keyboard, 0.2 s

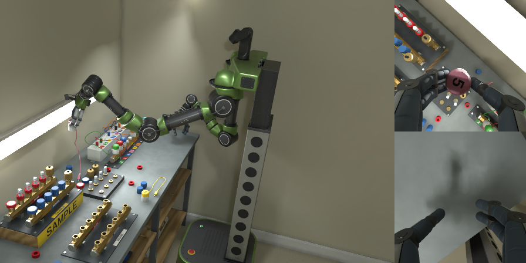R -4 1060 2275, 0 100 1, 81 -1 59, 50, tips 0 -34 146, 12 33 146, -12 33 146. L -527 780 1679, -33 93 -17, -40 3 92, 28, tips 0 21 143, 12 -24 146, -12 -23 146. Base. Camera 1119, 4 41 91, 99 -10 0

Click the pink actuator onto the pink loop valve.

L> d4 r40 w4 q2 x15
